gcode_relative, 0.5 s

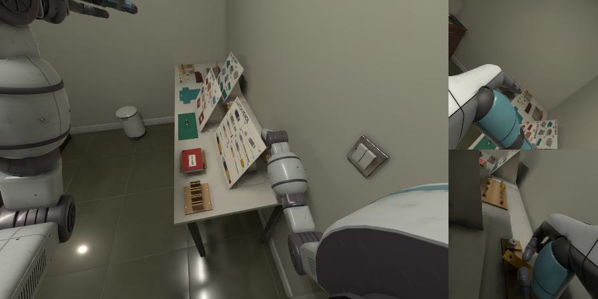R 696 -516 26, 21 -2 -98, 83 -53 18, 5, tips 24 39 134, 27 73 135, 9 56 79. L 717 18 691, 47 -83 -30, -86 -51 4, 119, tips 21 14 152, 30 -130 154, 6 -130 154. Base. Head -22 46. Camera 105 -30 748, 64 -26 -72, -38 -93 0

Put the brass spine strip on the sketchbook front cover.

T1 G91 G1 X-51.4 Y15.4 Z19.8 A-4.8 B-10.3 C5.1 S0.0
T1 M100 (thumb) 0.6 1.5 -1.0
T1 M100 (index) 0.1 -1.2 -0.3
